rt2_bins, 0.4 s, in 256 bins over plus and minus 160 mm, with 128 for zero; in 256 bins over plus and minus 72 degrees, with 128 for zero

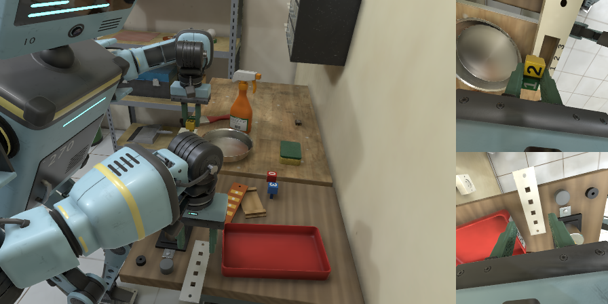R 527 -207 80, 0 0 -100, -100 -9 0, 53. L 379 203 127, 0 0 -100, -100 -9 0, 27. Base. Camera 655 -587 563, -16 82 -55, 97 22 4

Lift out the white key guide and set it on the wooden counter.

0 110 164 152 128 129 128 168 128 128 128 128 128 128 208 128 128 128
